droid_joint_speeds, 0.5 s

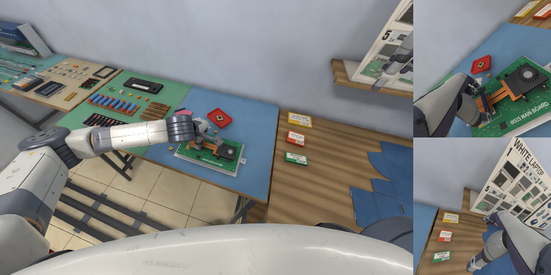R joints 138 82 -102 120 -106 114 -103, 410 -450 367, 0 0 -100, 62 -79 0, 96, tips 15 -12 123, 21 106 124, 4 106 125, -13 107 122, -28 104 102. L joints 66 27 -85 117 33 -78 64, 476 -17 62, 4 1 -100, -90 44 -3, 35, tips 15 -12 124, 15 -79 125, 6 -45 62, -10 -43 56, -22 -42 51. Torso joints 682. Base. Head -5 54. Camera 123 -7 564, 59 -5 -81, -9 -100 0

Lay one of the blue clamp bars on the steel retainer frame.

[0.00, 0.00, 0.00, 0.00, 0.00, 0.00, 0.00, 0.00, 0.000, 0.000, 0.000, 0.000, 0.000, 0.000, 0.000, 0.000, 0.000, 0.000, 0.000, 0.000, 0.000, 0.000, 0.000, -0.03, 0.00, -0.02, -0.02, -0.04, 0.03, 0.00, 0.79, 0.000, 0.000, 0.000, 0.000, 0.000, 0.000, 0.000, 0.000, 0.000, 0.000, 0.000, 0.000, 0.000, 0.000, 0.000, 0.000, 0.000, 0.000, 0.000, 0.00, 0.00]
